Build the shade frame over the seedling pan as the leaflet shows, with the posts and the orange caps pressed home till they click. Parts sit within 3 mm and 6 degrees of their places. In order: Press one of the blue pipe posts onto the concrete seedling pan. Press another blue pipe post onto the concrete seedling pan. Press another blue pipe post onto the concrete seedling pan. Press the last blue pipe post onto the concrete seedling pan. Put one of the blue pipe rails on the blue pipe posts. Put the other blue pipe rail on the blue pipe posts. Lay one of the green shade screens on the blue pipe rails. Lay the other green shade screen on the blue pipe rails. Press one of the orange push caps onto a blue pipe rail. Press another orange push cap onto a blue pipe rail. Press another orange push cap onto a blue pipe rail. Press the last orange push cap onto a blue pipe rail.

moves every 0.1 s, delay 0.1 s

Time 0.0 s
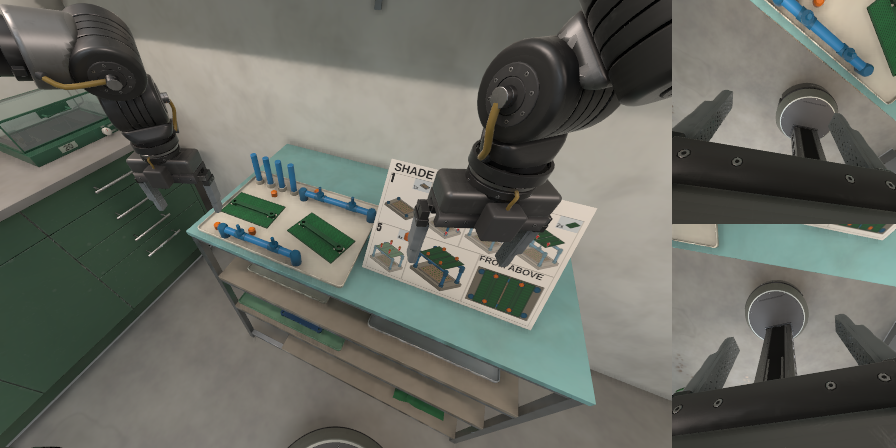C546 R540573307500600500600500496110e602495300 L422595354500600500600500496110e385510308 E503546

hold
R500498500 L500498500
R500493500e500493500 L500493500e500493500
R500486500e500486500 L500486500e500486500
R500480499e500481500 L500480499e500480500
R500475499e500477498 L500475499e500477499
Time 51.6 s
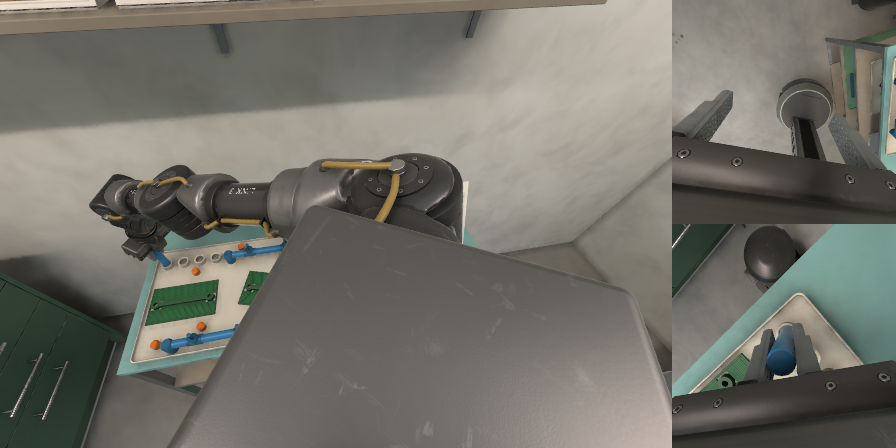C551 R362672360471595510533500595021e435582330 L360594194500600500533500594110e394509145 E430551

R505472505499501500500
R514471509
R525472516499503500500
R536476522500506500500
R543482526500508500500
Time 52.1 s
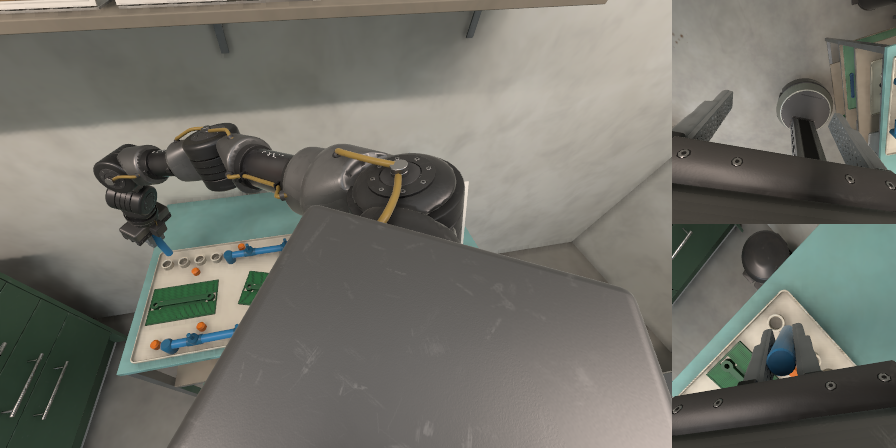C551 R369658365471595511536500593021e446575353 L360594194500600500533500594110e394509145 E430551

R546487528499509500500
R548490529499510500500
R547493529499511499500
R547495529499511499500e540494525
R548496530500511499500e541493523
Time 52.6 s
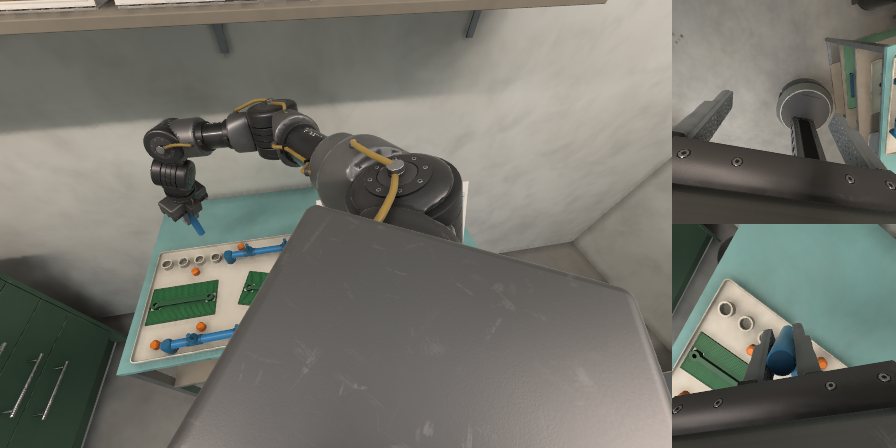C551 R393651381473595516552500585021e469574374 L360594194500600500533500594110e393509144 E430551

R548496529500510500500e542494521
R547496529500510500500
R547497529500511500500
R547497529499511500500
R547496529499510500500
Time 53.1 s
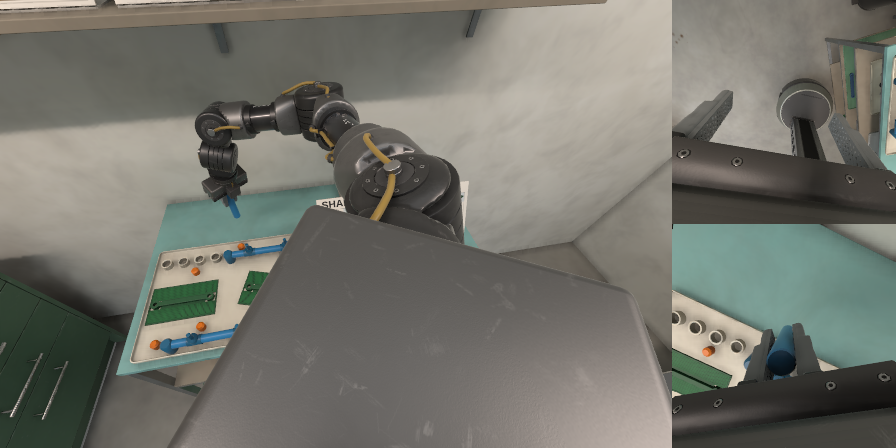C551 R418649397477595521568500573021e491570385 L360594194500600500533500594110e394508145 E430551

R546496529500510499500
R547496529500511499500
R547495529500511500500
R547495529500510500500
R548495529500510500500
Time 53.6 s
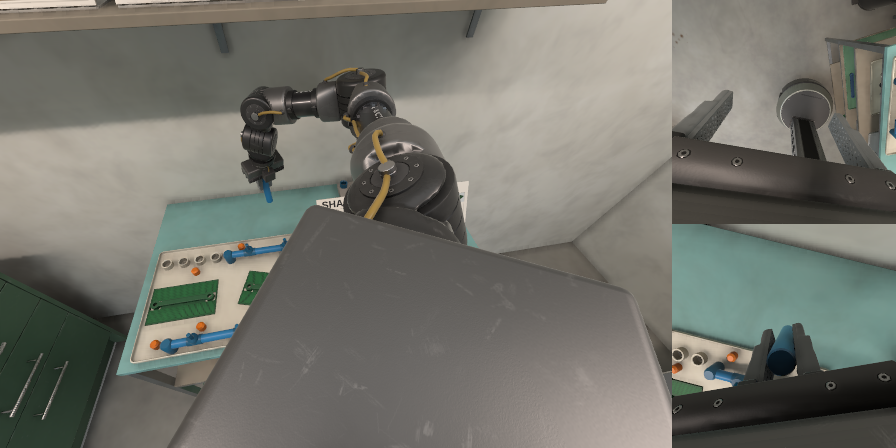C551 R443647413482595525581500559021e512566389 L360594194500600500533500594110e394508145 E430551

R547495529500510500500
R547496529500511500500
R546497528500511500500
R547497528500510500500
R546498528500510500500
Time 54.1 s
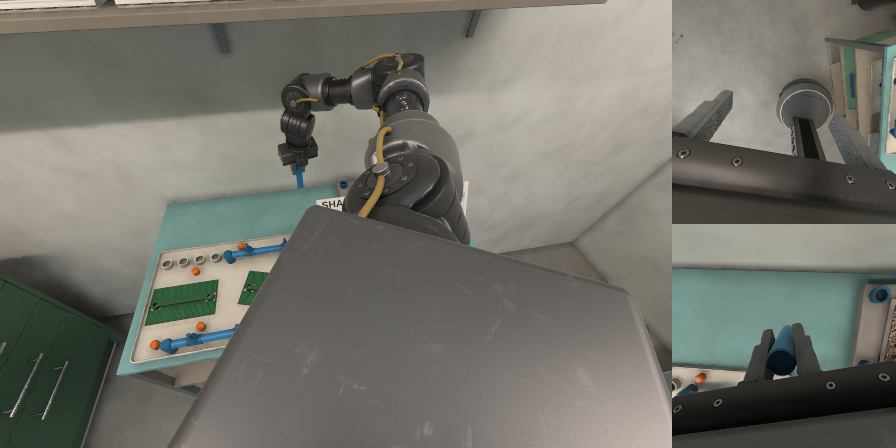C551 R468645429487595528591501542021e530559389 L360594194500600500533500594110e394508145 E430551

R548499529500510500500
R547501529501510500500
R547504528501511500500
R544509526500509500500
R542514525500507500500
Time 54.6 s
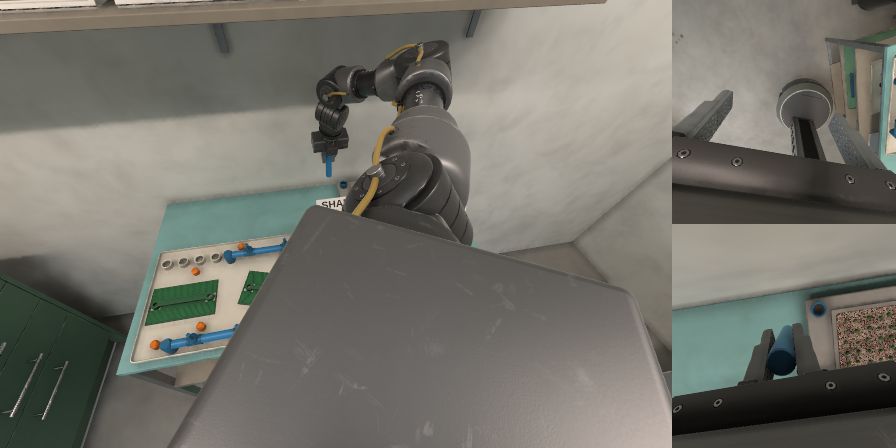C551 R493646444492595530597501524021e540554387 L360594194500600500533500594110e394508145 E430551

R531517519500504500500
R519519511
R508515504
R502506501501500499500
hold
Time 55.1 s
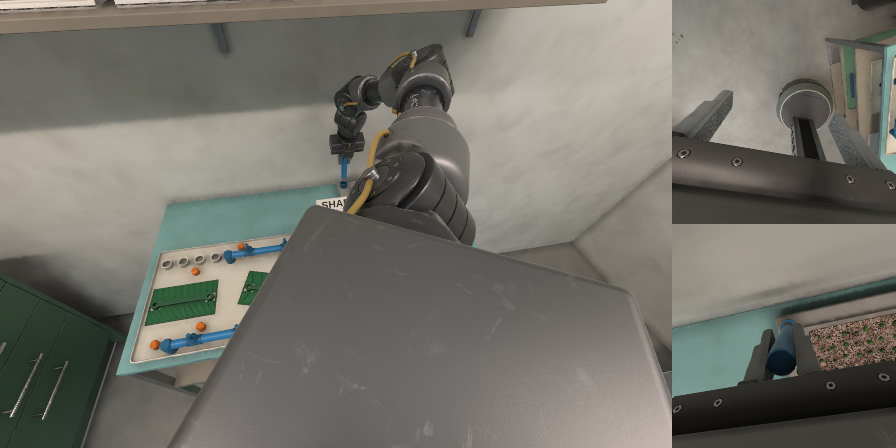C551 R505655451494595530598500519021e540556387 L360594194500600500533500594110e394508144 E430551

R499499499
hold
R500505500
R500512500
R500516500
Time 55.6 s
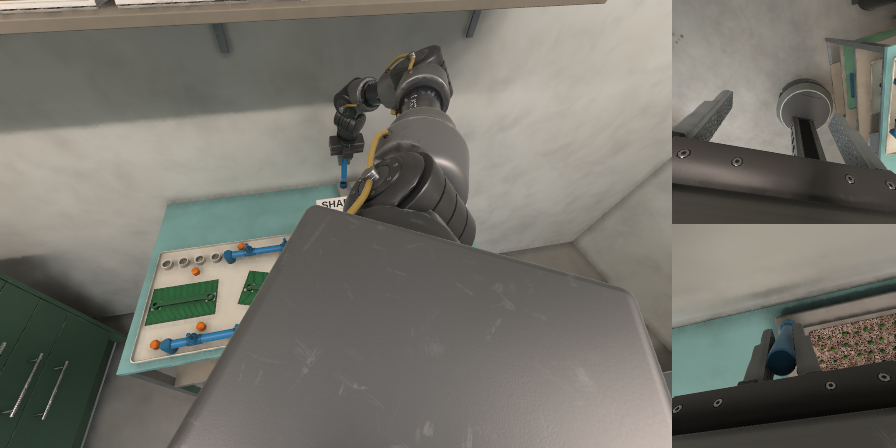C551 R505656452494595530598500519021e540557388 L360594194500600500533500594110e394508145 E430551

R500514500
R500512499
R500511499
R500513500
R500514500
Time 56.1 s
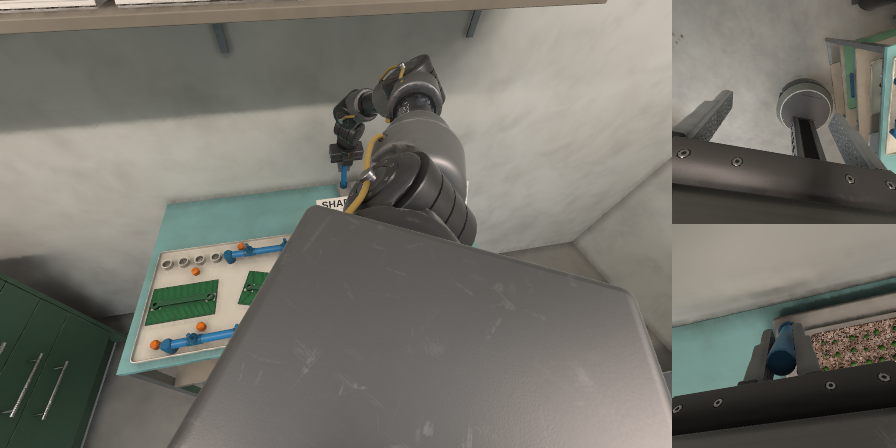C551 R505663451494595530598500519021e537561388 L360594194500600500533500594110e394508145 E430551

R500514500
R500513501e491506501
R500511501
R499512501
R499508501499500500500
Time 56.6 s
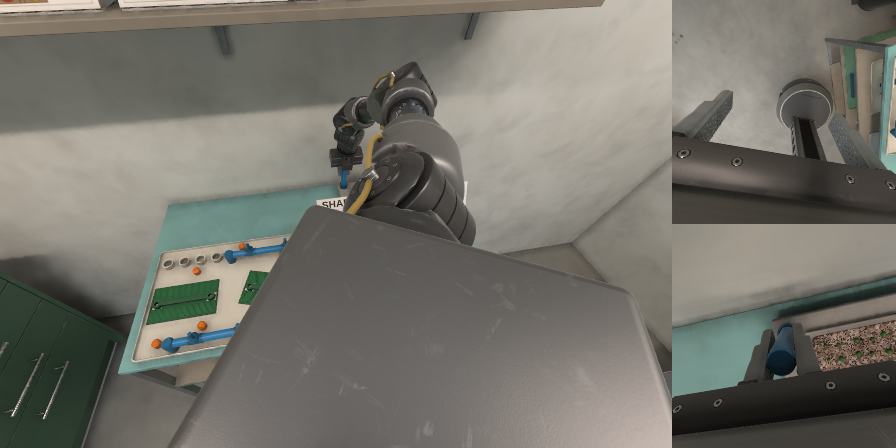C550 R505667453494595531598500519021e534564390 L360595194500600501533499594110e394509146 E430551

R500501500
R500498500
hold
hold
hold
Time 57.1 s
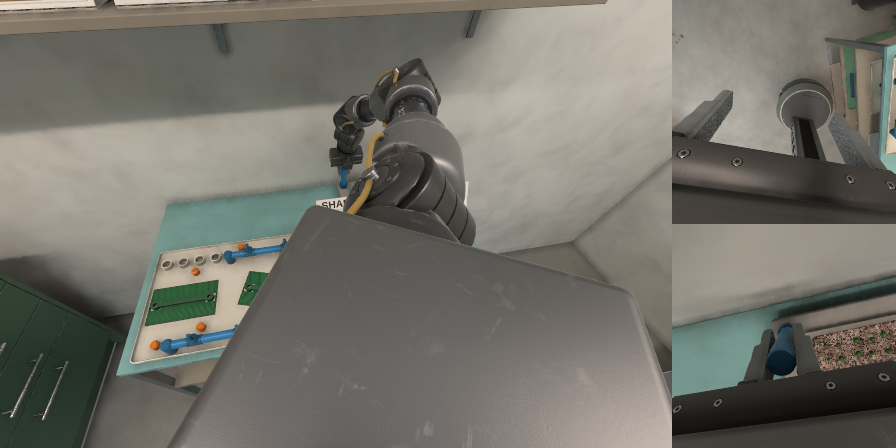C551 R505667451494595531598500519021e535563388 L360594194500600500533500594110e393509144 E430551

R500498500500500500517
hold
hold
hold
hold
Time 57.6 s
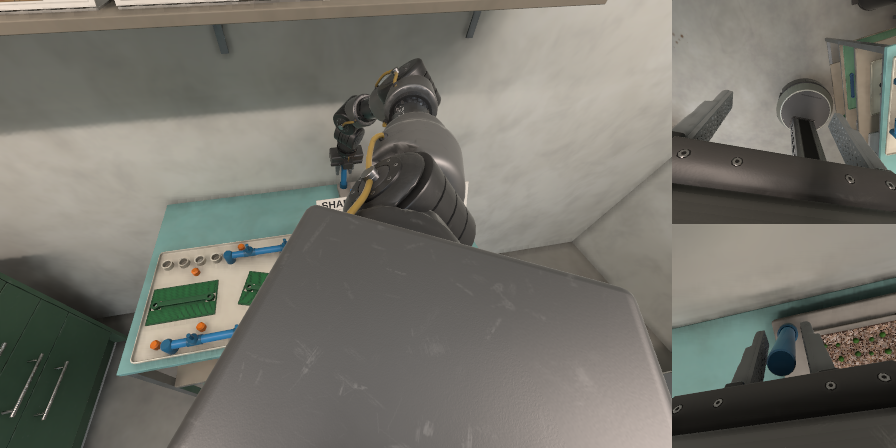C551 R505667452494595531598500519038e535563388 L360594194500600500533500594110e393509145 E430551

R500492499
R500481500499500500506
R500467498499499500500
R498456496499496499500
R495454488499492497500
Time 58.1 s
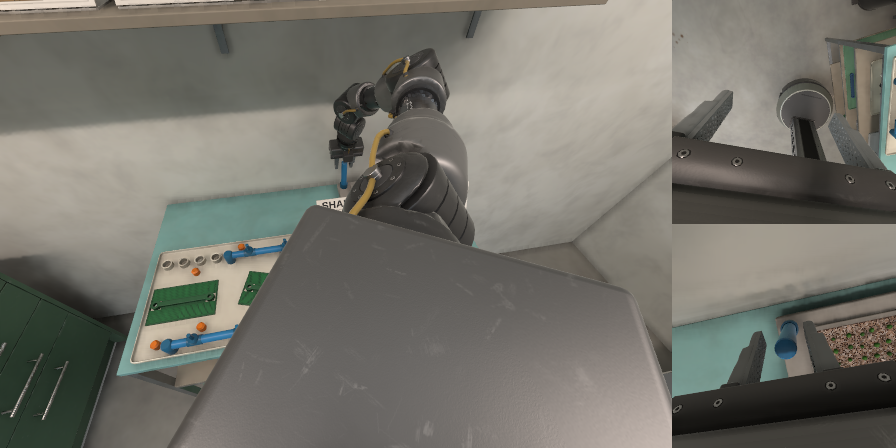C551 R505656451494595530598500520044e539558387 L360594194500600500533500594110e394509144 E430551

R489461478498486496500
R482473470498483495500
R475486466498482494500
R470498467498482494500
R465506470498482494500
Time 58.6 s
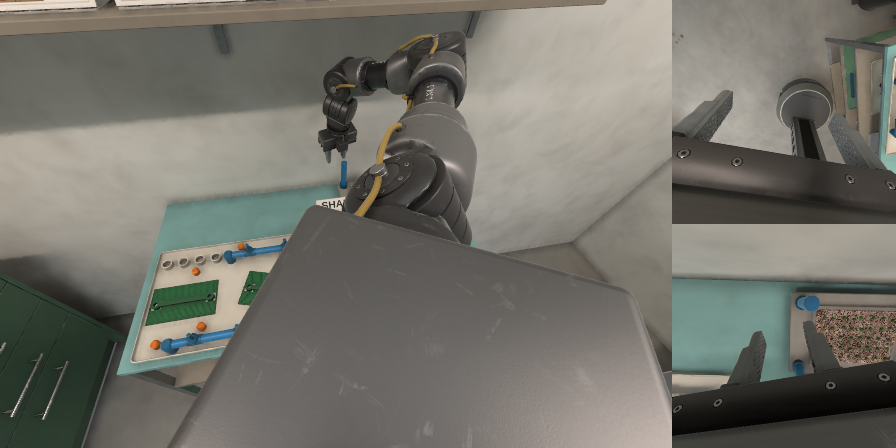C551 R496641438494596526589493545044e545550386 L360594194500600500533500594110e393509145 E430551

R462511474499481494500
R461514478500482494500
R461514480500482494500
R460513479500482494500
R463510476501482494500
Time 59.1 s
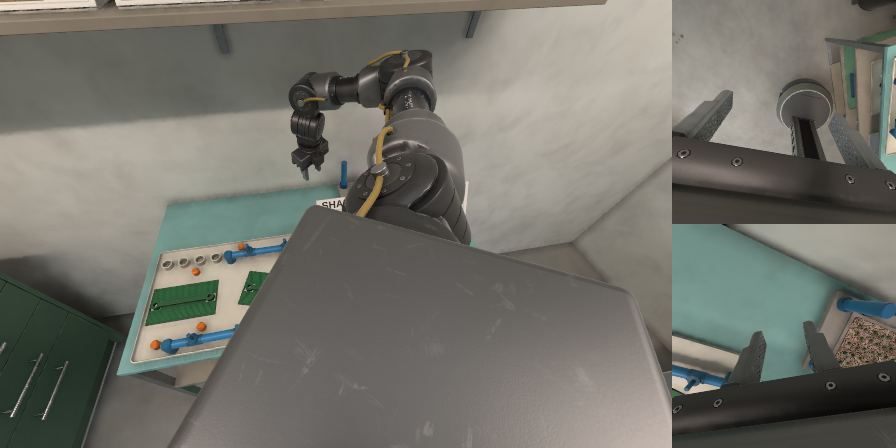C551 R476647425497597524567485573044e533558389 L360594194500600500533500594110e394509145 E430551

R465508471502482494500
R469505467502482494500e473508501
R472503463502482495500
R475501461503482495500
R478501459503482495500e473503499
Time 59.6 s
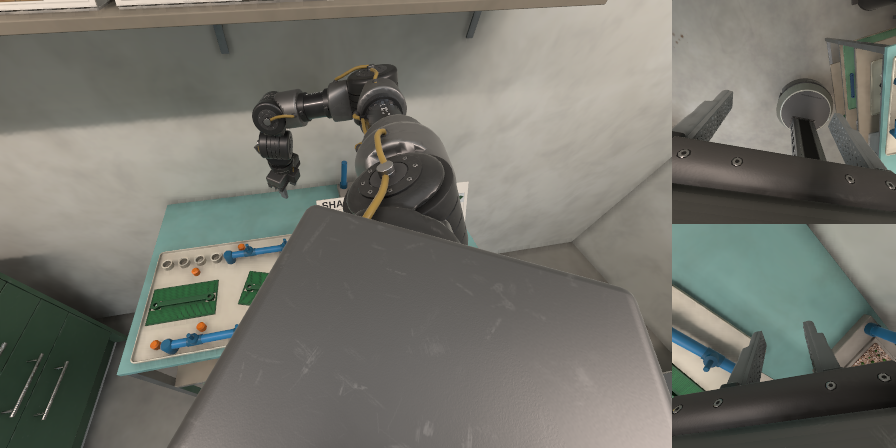C551 R459651407498596527537476590044e518564389 L360594194500600500533500594110e394509145 E430551

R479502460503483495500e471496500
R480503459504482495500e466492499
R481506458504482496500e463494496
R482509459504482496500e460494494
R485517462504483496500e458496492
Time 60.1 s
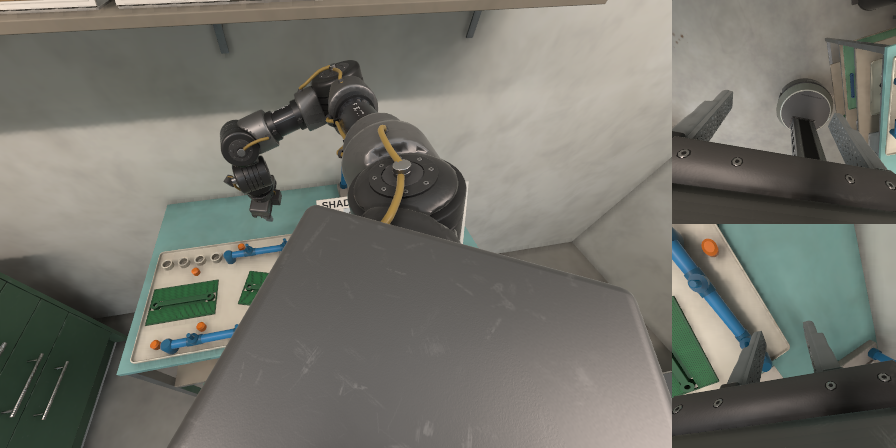C551 R448653385496594533504467594044e501563388 L360594194500600500533500594110e394509145 E430551

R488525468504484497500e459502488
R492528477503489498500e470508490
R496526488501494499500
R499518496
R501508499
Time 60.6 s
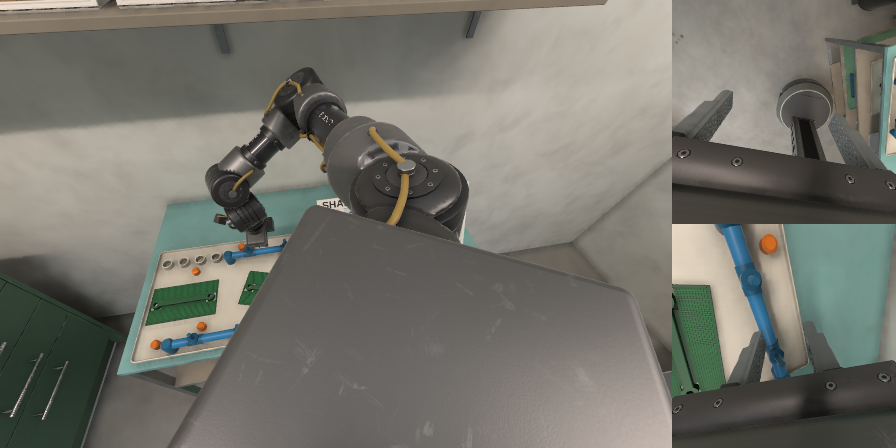C551 R444665373493593537483462591044e484565383 L360594194500600500533500594110e394509145 E430551

hold
hold
R500500498
R497501489
R495503479500501500500
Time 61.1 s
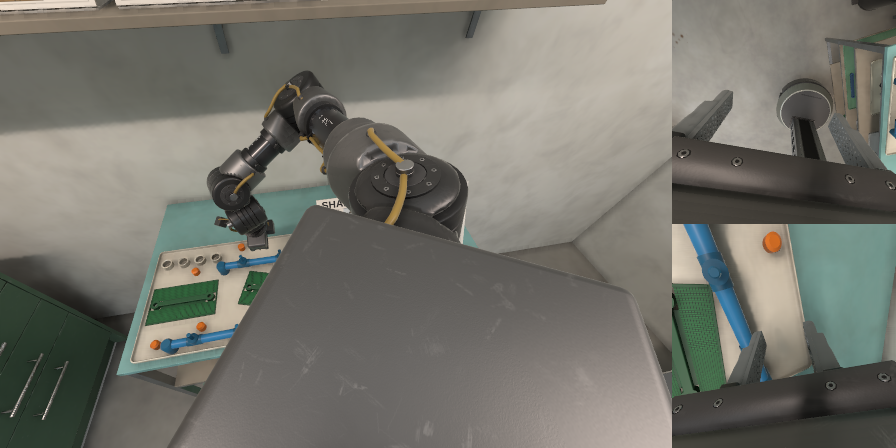C551 R443666372493593537483463591044e484566383 L360594194500600500533500594110e394509145 E430551

R494513476
R495523479
R497529488
R500530496e494517492
R501525500
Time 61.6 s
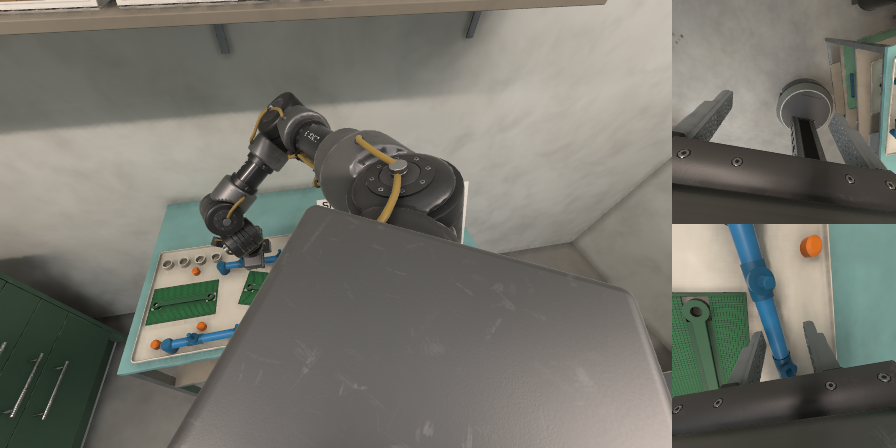C551 R441676363493593537484462591044e475574377 L360594194500600500533500594110e394509145 E430551

R501519500
R500509500
hold
hold
R500500500500500500460
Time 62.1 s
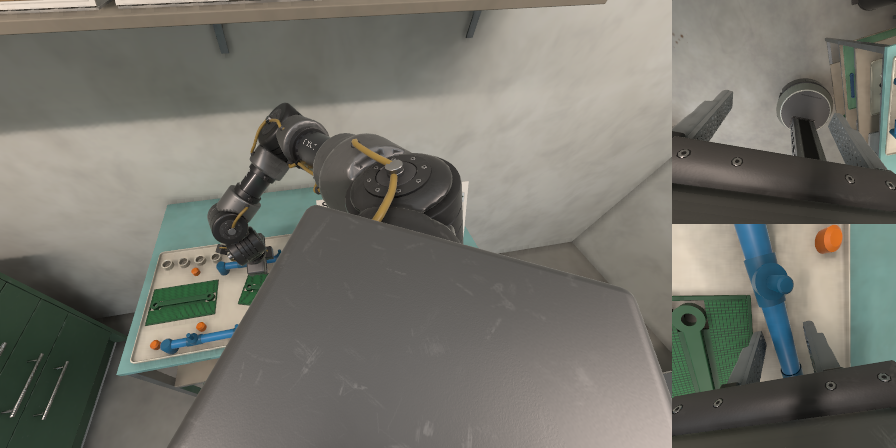C551 R441683363493593537484463591044e474579375 L360594194500600500533500594110e394509145 E430551

R500500500500500500460
R500500500500500500460
hold
R500500500
hold
R500498500
R501487501
